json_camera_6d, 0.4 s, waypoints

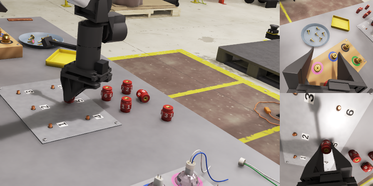R -176 5 1001, -13 91 41, 42 -32 85, 27. L -469 -274 1329, 70 69 20, -10 38 -92, 75. Camera 454, 12 -91 -40
{"right": {"position": [-0.176, 0.005, 1.001], "rotation": [-0.900, -0.279, 0.336, 0.417, -0.321, 0.850], "gripper": 0.027}, "left": {"position": [-0.469, -0.274, 1.329], "rotation": [0.709, -0.621, -0.335, -0.103, 0.378, -0.920], "gripper": 0.075}}

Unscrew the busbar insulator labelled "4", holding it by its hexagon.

{"right": {"position": [-0.176, 0.005, 1.001], "rotation": [-0.957, -0.220, 0.188, 0.260, -0.364, 0.894], "gripper": 0.022}, "left": {"position": [-0.469, -0.274, 1.329], "rotation": [0.709, -0.620, -0.335, -0.104, 0.378, -0.920], "gripper": 0.075}}
